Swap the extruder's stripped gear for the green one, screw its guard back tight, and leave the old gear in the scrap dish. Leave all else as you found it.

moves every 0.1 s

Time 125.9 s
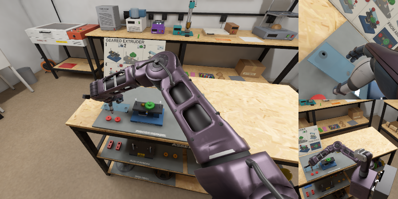C542 R456612361500600500517500598067t513499605i520580606m505579605r491534555l482533550e512540320 E476542

Rt500502500i500496500m500495500
Rt500504500
Rt500505500
Ri500496500m500495500
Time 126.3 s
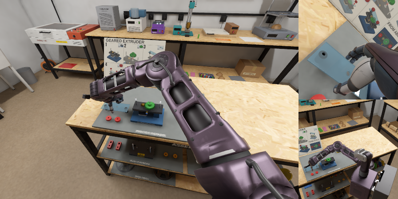C542 R456612361500600500517500598060t513502605i520576606m505575605r492534555l482533550e512540320 E476542

Rt500504500m500495500
Rt500504500i500496500m500495500
Rt500504500i500496500m501495500
Rt500499500m501500500
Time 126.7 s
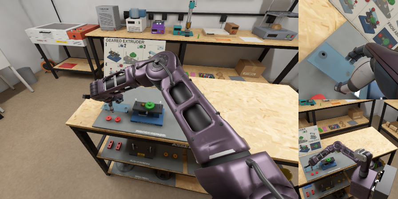C542 R456612361500600500517500598054t513505605i520572606m505571606r492534555l482533550e512540320 E476542

Ri500496500
Rt500504500i500500499m500498499
Rt500509500i500499500m500496499r500500498l501500498
hold
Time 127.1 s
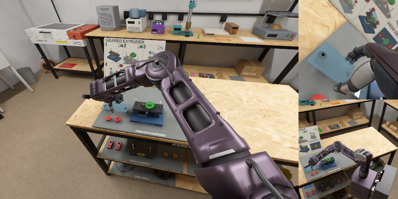C542 R456612361500600500517500598053t513505605i520571605m506571605r492534555l482533549e512540320 E476542

Rr500500497
Rt500506500i499497500m500496500l500500498
Rr500500498l500500498
R499498499r500500498
R499493499
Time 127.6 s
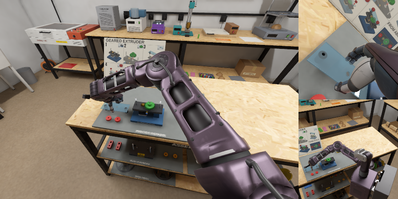C542 R456611361500600500517500598053t513506605i520571605m506571606r492534552l482533546e512540320 E476542

R500486499
R500479498r500501499l500501499
R500473498
R500466499
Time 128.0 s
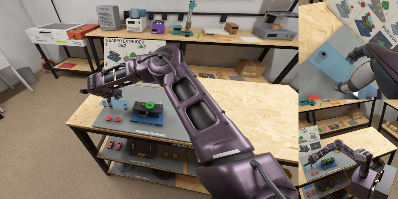C542 R456603361500600500517500598053t513506605i519571605m506571606r492534550l482534545e514535320 E476542

R499460499e504479495
R499456499e504476493
R501454498e504472490
R512458496e511467488
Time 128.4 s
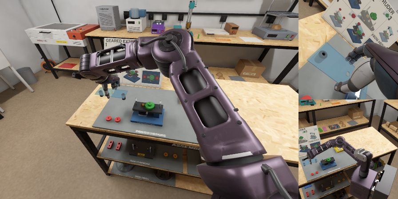C542 R456585361500600500517500598053t513506605i519571605m506571606r492534550l482534545e516525317 E476542

R524467493e521465488
R536481491500499500500e533473492
R543494489e542484497
R547500489e546490498
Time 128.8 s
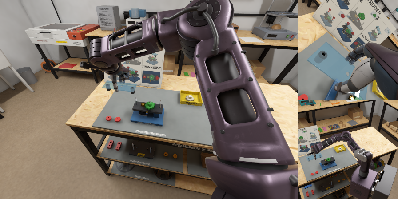C542 R471576358500600500516500599053t513506605i519571605m506571606r492534550l482534545e530513314 E476542

R548501489e546493496
R545500488e544496494
R542500489e542498493
R536500491
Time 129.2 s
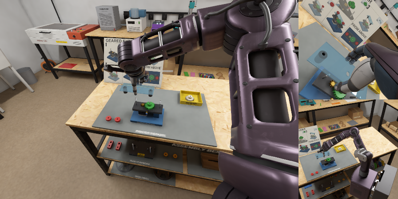C542 R491576353499600500516500599053t513506605i519571605m506571606r492534550l482534545e549511311 E476542

R529502492
R518508495
R507512497
R501508499
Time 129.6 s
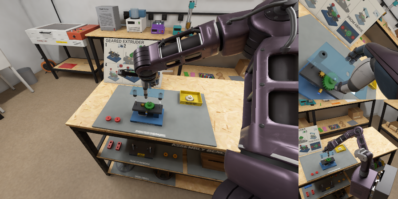C542 R500580351500600500516500599053t513506605i519571605m506571606r492534550l482534545e558513310 E476542

hold
hold
hold
R500500498
R500501498
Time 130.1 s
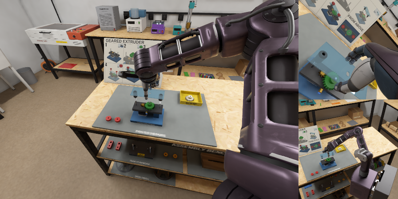C542 R500580351500600500516500599053t513506605i519571605m506571606r492534550l482534545e558513310 E476542

R500502499
R499503499
R499504499
R499504498
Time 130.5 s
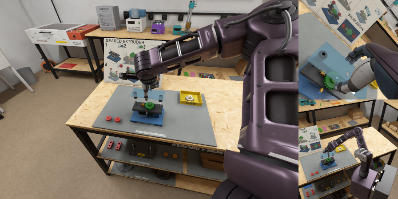C542 R500582351500600500516500599053t513506605i519571605m506571606r492534550l482534545e558514311 E476542

R499503499t499506500i501498500m499495499r500501499
R499503499
hold
hold
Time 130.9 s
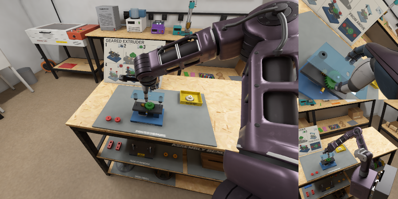C542 R500583351500600500516500599053t513506605i520571605m505570605r492535549l482534545e557515311 E476542

R500499499
hold
R500500499
R499506499
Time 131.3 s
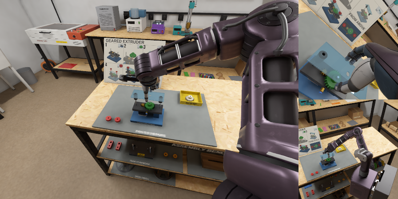C542 R500584351500600500516500599053t513506605i520571605m505570605r492535549l482534545e558515311 E476542

R499513499
R499518499e496505504
R499518499
R500516498
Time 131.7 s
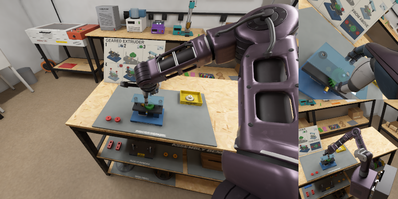C542 R500590351500600500517500599053t512505605i520571605m505570605r492535549l482534545e556517313 E476542

R500513498
hold
R499501499
hold
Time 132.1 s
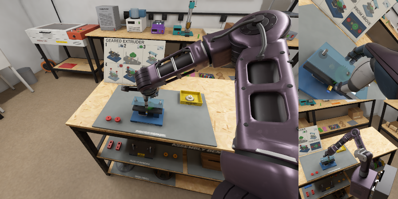C542 R500594351500600500516500599053t513505605i520571605m505570605r492535549l482534545e555519315 E476542

hold
R500500499t500505500m500497500
Rt500502500i500499500m500499500
Rt500499500i500501500m500501500
Rt500497500i500504500m500503500
Rt500495500i500506500m500505500
Rt500492500i500509500m500510500r500499502l500499502
Rt500495500i500506500m500508500r500498503
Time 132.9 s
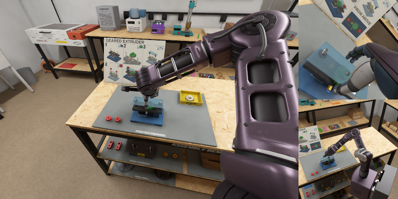C542 R500594351500600500516500599068t513498605i521579606m505578606r492535550l482534546e555519315 E476542

Rm500505500l500499503
R499498499t500506500i499495500m500493500r500500504l500499504
R499490499500499500500t500511500i499489500m500488500
R499480499t500511500i500489500
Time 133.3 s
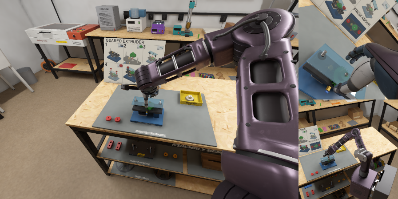C542 R500591351500600500516500599055t513505605i520573606m505572606r492534555l482533550e556518314 E476542

R497471498500499500500t500503500i500499500m500499500l501500500
R491468497500498500500t500506500i500498500m500498500r500500498l501500498
R474477494500496499500t500501500i500499500r500500501l501500500e482485496
R457489491500495499500t500505499i500495499m500495499r500500499l500500499e464488501
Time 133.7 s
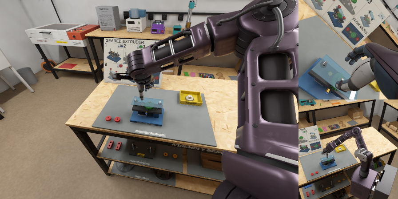C542 R492580350500600500511500599047t513510605i520570606m505569606r492534555l483533549e553513311 E476542

R447496489500494500500t500501500i500498500m500499500r500500501l500500501e457493504
R446499488500494500500t500504500i500498500m500498500e456498504
R448502488501494500500t500499500i500501500m500501500e456502503
R452509489501495501500e458506502
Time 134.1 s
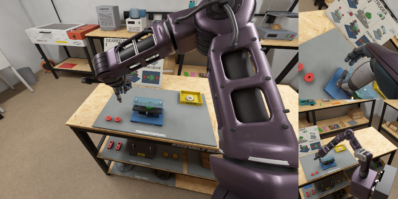C542 R470581345501600500503500600043t513512604i520568605m505568605r492534555l482533550e534511313 E476542

R465525491500495501500e466513505
R480539495500496500500e476520509
R492544498500497501500e485523510
R498541499
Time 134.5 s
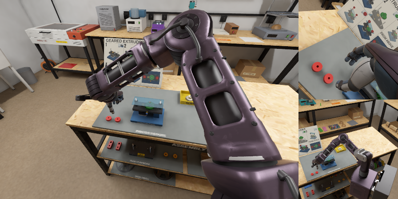C542 R462597343500600499498501600046t513510604i520569605m505569605r492534555l482533550e522519316 E476542

R500533498
R500524498
R500513498
R500504499
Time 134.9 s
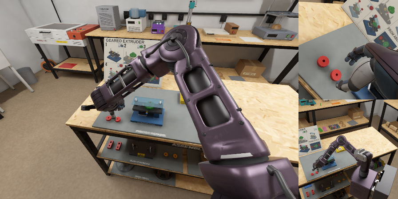C542 R462606343500600500497500600046t513510604i520569605m505569605r492534555l482533550e520525318 E476542

hold
hold
R499506499t500503500i500499500m500499500e500507503
R499514499t500509500i500496500m500496500r500500499l500500499e501517507
R500518499t500504500i500498500m500498500r500500501l500501500e500519507
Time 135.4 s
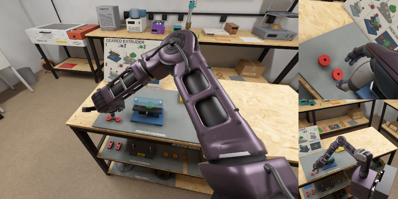C542 R462609343500600500497500600042t513513604i520568605m505567605r492534555l482533550e520529320 E476542

R500519499t500510499i500495500m500495499r500500499l500500499
R500516499t500497500i500499500m501500500r500500501l500500501
R499511498
R499505498i500501500
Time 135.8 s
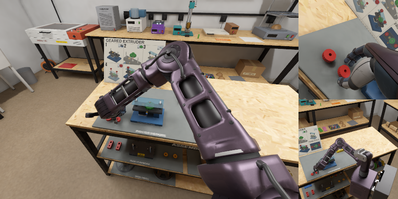C542 R462616343500600500497500600037t513516604i520565605m506565605r492534555l482533550e519534321 E476542

R500501499i500501500m500501500
R500500499
Rt500505500i500495500m499495500
Ri500495500
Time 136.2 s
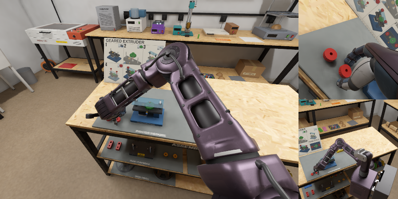C542 R462617343500600500497500600036t513515604i520563605m505564605r492534556l482533550e519535321 E476542

Rt500505500i500495500
Rt500504500i500495500m500495500
Rt500504500i500495500m500495500
Rt500504500i500495500
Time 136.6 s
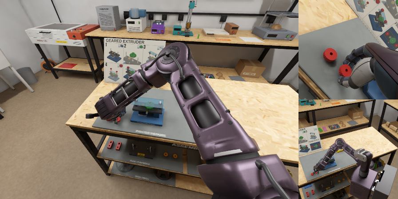C542 R462617343500600500497500600025t513520605i520557605m505558605r492534556l482533550e519535321 E476542

Rt500504500i500495500m500495500
Rt500499500i499500500m500495500
Rt500506498i499497499m500498499r500500499l500500499
Rt501514496i499494498m500496498r500500497l500500498
Rt501518495i499493498m500496497l501500498
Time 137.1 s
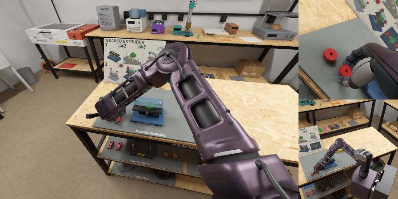C542 R462617343500600500497500600023t513521604i520556605m505556605r492534555l482533550e519535321 E476542

Rt501513497i500494498m500495498l501500498
Ri499493498r500500498l501500498
Rm500494498r500500498
Rt501513497r500500498l500500498
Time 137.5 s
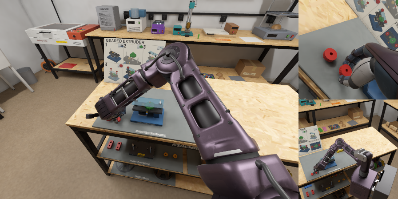C542 R462617343500600500497500600022t513522604i520556605m505556605r492534551l483533547e519535321 E476542

R500498499r499500498l500500498
R500490499t502514497i499492498r499500498
R499480499m500493498r500500498l500500498
R499470499t502515496r500501498e505479494
